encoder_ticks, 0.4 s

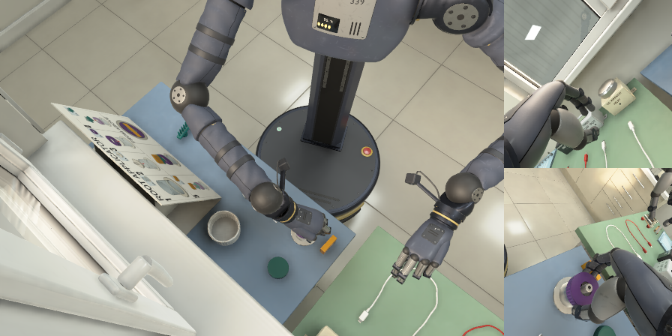R joints 51 17 -74 78 79 -57 -46, 479 46 64, 0 -1 -100, -8 100 -1, 52, tips 15 9 124, 24 76 125, 7 76 125, -9 40 59, -21 40 54. L joints 7 60 -29 113 12 -23 35, 547 279 173, 53 -5 -84, -76 41 -50, 26, tips 14 -26 124, 23 -67 125, 6 -67 125, -10 -40 66, -21 -39 60. Torso joints 738. Base. Camera 809 60 1144, -38 -17 -91, -31 95 -5
2627,2245,1204,2936,2945,1403,1520,52,15,9,124,24,76,125,7,76,125,-9,40,59,-21,40,54,2123,2729,1721,3335,2187,1787,2442,26,14,-26,124,23,-67,125,6,-67,125,-10,-40,66,-21,-39,60,738,0,0,2048

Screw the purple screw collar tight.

2479,2264,1292,3109,2431,1403,2199,37,17,40,118,22,60,122,6,61,121,-10,42,57,-21,41,51,2128,2731,1718,3335,2190,1785,2441,26,15,-26,124,23,-67,125,6,-67,125,-10,-40,65,-21,-39,60,737,0,0,2048
